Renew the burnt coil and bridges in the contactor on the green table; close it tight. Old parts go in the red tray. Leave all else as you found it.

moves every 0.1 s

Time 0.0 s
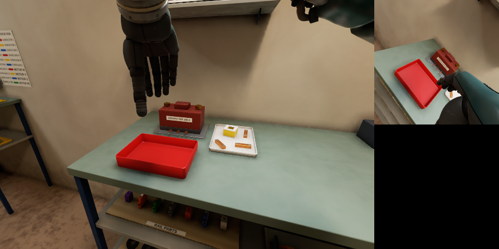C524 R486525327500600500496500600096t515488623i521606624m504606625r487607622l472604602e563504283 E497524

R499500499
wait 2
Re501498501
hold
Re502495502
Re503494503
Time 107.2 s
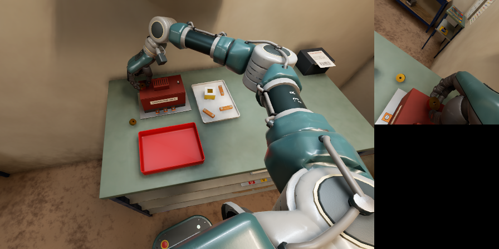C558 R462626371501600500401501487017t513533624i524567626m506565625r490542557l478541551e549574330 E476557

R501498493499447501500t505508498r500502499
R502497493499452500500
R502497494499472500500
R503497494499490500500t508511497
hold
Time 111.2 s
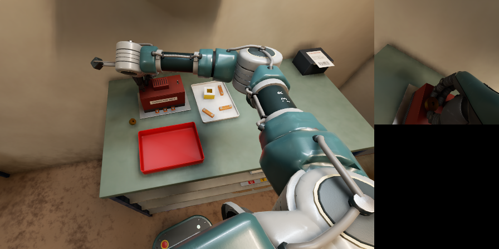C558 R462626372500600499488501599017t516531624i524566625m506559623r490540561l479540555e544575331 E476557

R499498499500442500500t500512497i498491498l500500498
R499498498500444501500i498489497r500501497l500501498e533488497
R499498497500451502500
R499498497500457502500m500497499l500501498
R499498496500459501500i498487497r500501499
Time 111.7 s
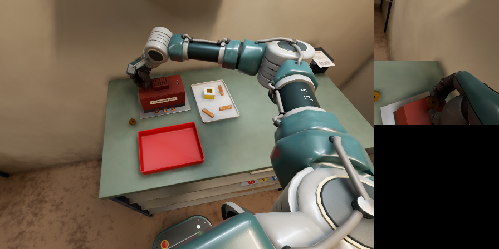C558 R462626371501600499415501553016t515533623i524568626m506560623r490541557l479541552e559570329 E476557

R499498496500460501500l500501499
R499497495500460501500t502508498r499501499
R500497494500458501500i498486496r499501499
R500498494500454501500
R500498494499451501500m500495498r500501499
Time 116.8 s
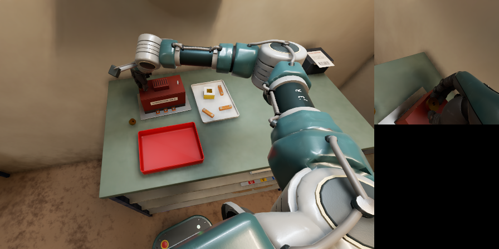C558 R461625370501600499437501577018t514531623i524566626m506562624r490540563l479539557e555572330 E476557

R499497498500456502500i499489497r500500497e515492498
R499498498500459502500l500500498
R499498497500460501500t503510497r500500497l500500498
R499498497500460501500
R499498497500459501500r500501497l500501498
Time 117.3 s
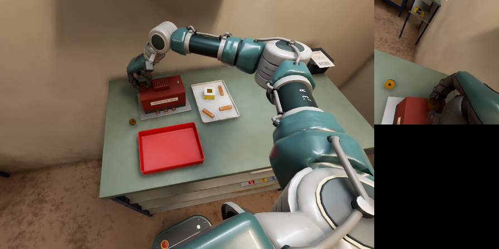C558 R462625370501600500401501514017t514531623i524565626m506562624r490540559l479540554e557571330 E476557

R499498497499457501500
R499498496499454501500r500501498l500501498
R500499496499450501500
R500499496500446500500
R500498496500456500500t505511497r499501499l500501499
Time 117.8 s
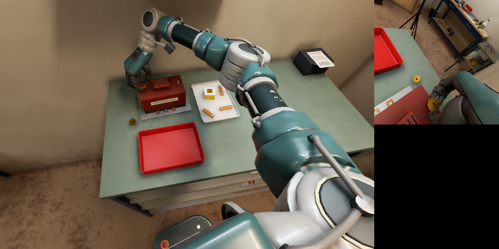C558 R461625370500600500420500440017t513531623i524564626m506561624r490541557l478541552e536574331 E476557

R500496495499478500500
R502495496
R502495497500499500500t505513497m500497500r500502499
hold
R500498497
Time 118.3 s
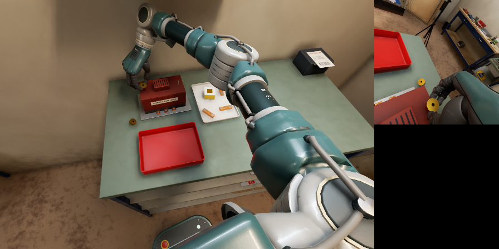C558 R461624370499600500434500425017t514530624i524564625m506560624r490543556l478542551e529572331 E476557

hold
hold
R501491496500502499500t505519494i498488496m499494498
R500483494500504499500t505521493i498487496m499494497
R497485488500514499500t504522492i498485495m500492497
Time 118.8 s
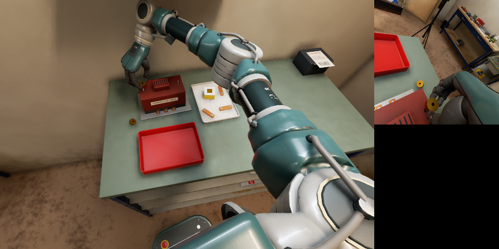C558 R461619369500600500431500428016t516530624i524564626m506559624r490543556l478542551e531571332 E476557

R493493481500525500500m500494497e537505501
R491502474500535500500m500494498e547506499
R490508468499541500500
R490511467499541500500
R490513470500539500500
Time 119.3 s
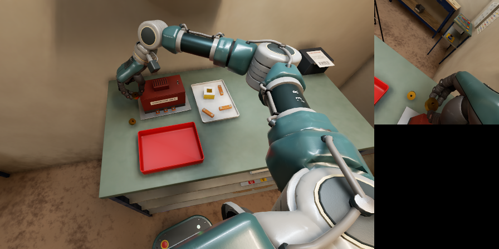C558 R456622355501600500401501486016t516531624i525564626m506559624r490543556l478542551e552573331 E476557

R490514472500536500500
R490515471499535500500e509517494
R491516471499535500500e501537490
R491518471500538500500e491549486
R490520470501543500500e480546486
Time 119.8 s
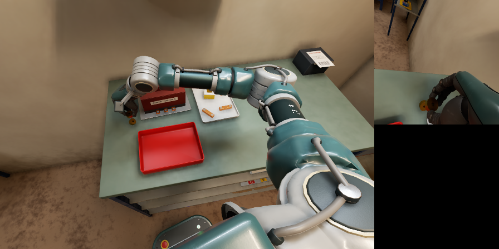C558 R452631340501600499413501550016t516531624i525564626m506559624r490543556l478542551e556586327 E476557

R488522467501546500500
R487525465501547499500
R488527467500545499500
R490527472501538499500t504521493i496484495
R494526480501527499500
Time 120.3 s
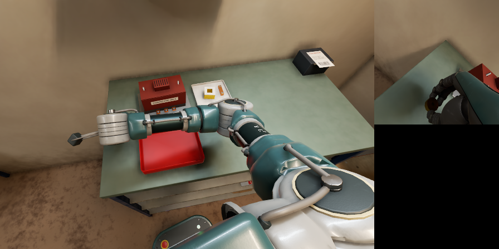C558 R447643326499600499468500595016t516531624i525564626m506559624r490543556l478542551e536606318 E476557

R497522489500514499500e485512490
R500516496
R500508499
hold
hold
hold
